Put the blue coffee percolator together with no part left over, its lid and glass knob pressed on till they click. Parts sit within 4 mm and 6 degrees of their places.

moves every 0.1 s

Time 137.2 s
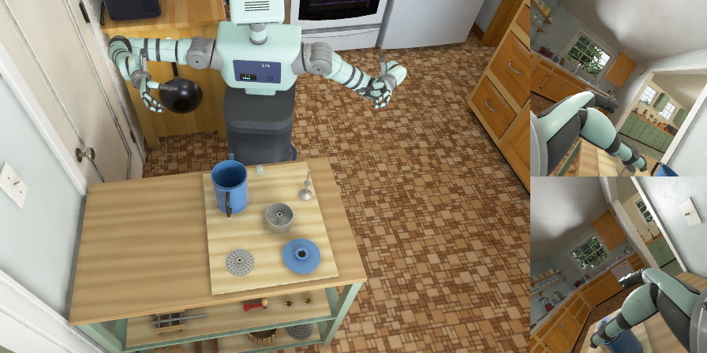C552 R422702488595513471472494404081t513490603i518589604m503590605e356724585 L582712503409504458460523589081t513510603i518411604m503411605e614774588

R500499502 L500499501
R500497502
R500494502e500499499 Le498500501
R500491502e500496499 L500500501e496499502
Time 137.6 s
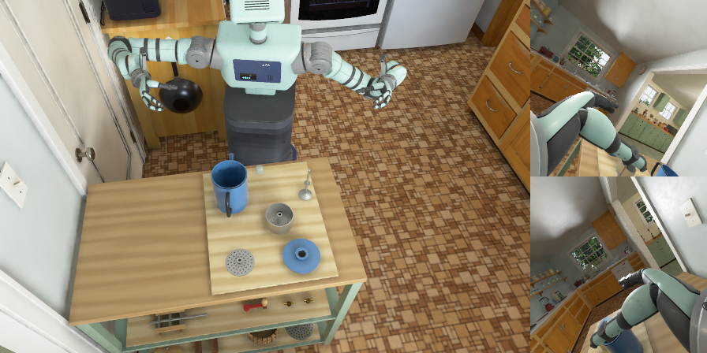C552 R422701488595513472472494404081t513490603i518589604m503590605e356724585 L582712503409504458460523589081t513510603i518411604m503411605e614774588

R500488503499500500500e500492500 Le494498503
R500486503e500489500 Le492497503
R500483502e501485500 Le490495504
R500482502e501483500 Le489494505
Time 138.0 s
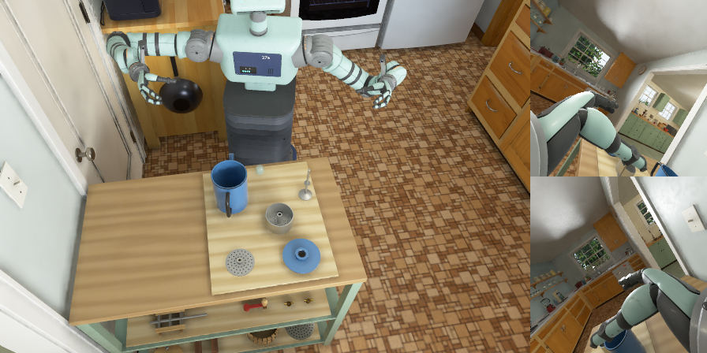C552 R422694489595512471472493404081t513490603i518589604m503590605e356719585 L582712503409504458460524589081t513510603i518411604m503411605e610773590

R500481502e501481500 Le488494505
R500480501e501481500 Le487493505
R500479501e501481499 Le487492506
R500480501e501482499 Le487491506
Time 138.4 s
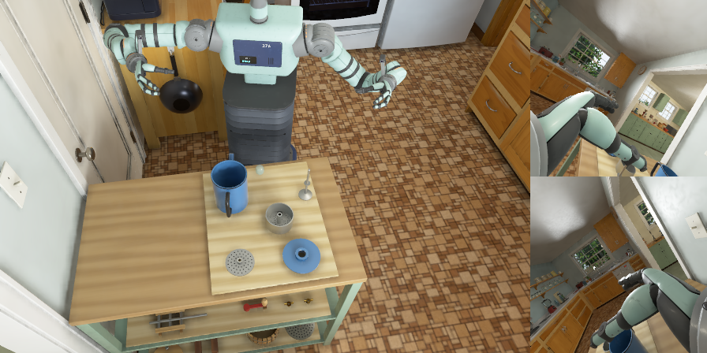C552 R422685489595512471472493404081t513490603i518589604m503590605e357711585 L582712503409504458460523589081t513510603i518411604m503411605e604770592

R500480501e501482499 Le487491505
R500480500e501483499 Le487491505
R499482500e501485499 Le487490505
R499484500e501487499 L500498501e488490504
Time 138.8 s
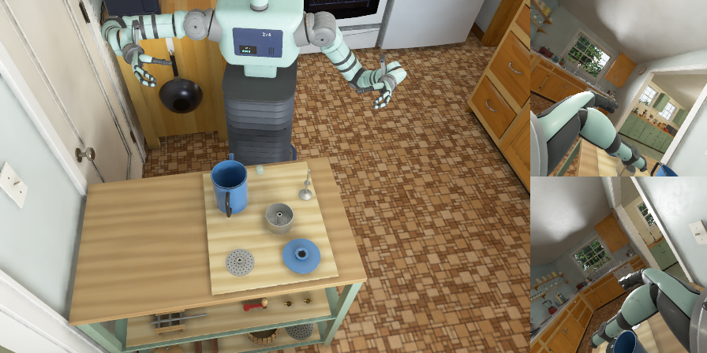C552 R422677489595512471472493404081t513490603i518589604m503590605e357704585 L582712503409504458460523589081t513510603i518411604m503411605e598766595

R500486501e501489499 Le491492503
R500488501e501491499 Le493494503
R500491500501500500500
R500494500e501496498 L501497501e497496501
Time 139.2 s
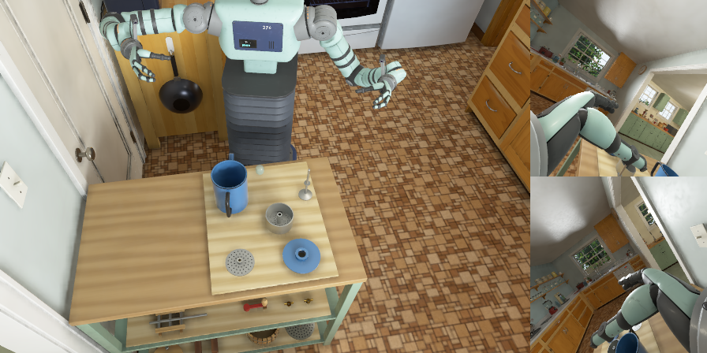C552 R422673489595513472472494404081t513490603i518589604m503590605e358700584 L582712503409504458460523589081t513510603i518411604m503411605e595763596

Re501499499 Le498497501
hold
L500499502
hold
R501497501
